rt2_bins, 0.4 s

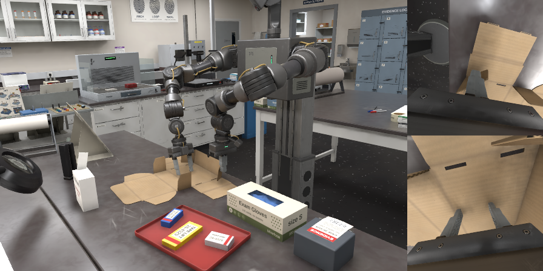R 529 -63 17, -1 26 -97, -100 -5 0, 60. L 439 119 62, 0 0 -100, 100 2 0, 0. Base. Camera 1174 1160 582, -50 -82 -28, -84 53 -4

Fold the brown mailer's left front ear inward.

0 128 128 128 128 128 128 116 137 91 134 110 128 128 255 128 128 128
